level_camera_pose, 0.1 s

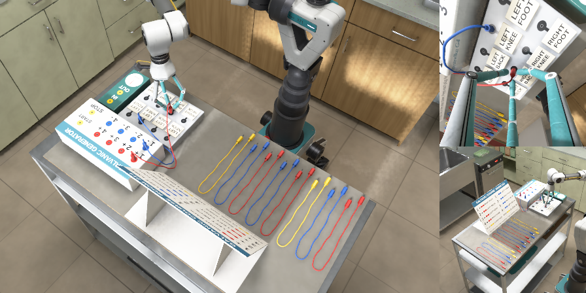R -170 1065 871, 5 99 -12, 59 7 81, 21, tips 0 -17 199, 15 9 199, -15 8 199. Base. Camera 1157, 1 84 55, 100 -1 0
R457766468505599488559507581021t500500500i500500500m500500500 B500500500

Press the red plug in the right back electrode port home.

R458766468505599488559507581013t500504500i496497500m504498500
